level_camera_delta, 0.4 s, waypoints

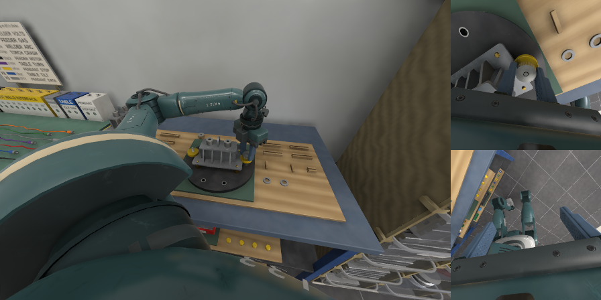R 325 101 -42, 0 100 0, 66 0 -76, 110. L 77 358 404, 0 100 0, 59 0 -80, 31. Base. Head 49 40. Camera 445, 0 64 77, 100 0 0

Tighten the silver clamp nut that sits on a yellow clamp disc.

R500500500 L500500500500550500515 B500500500
